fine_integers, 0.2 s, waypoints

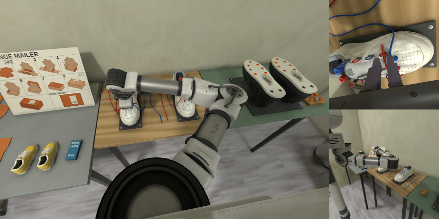R 687 81 107, 38 -1 -93, -93 3 -38, 12. Base. Head -9 54. Camera 243 -12 618, 59 -10 -80, -16 -99 0
68657,8112,10713,-19828,20418,-4018,1227,0,0,0,-1640,9345

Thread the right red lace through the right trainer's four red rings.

68669,7508,10649,-19737,20200,-3619,1228,-18,6,-1,-1636,9342
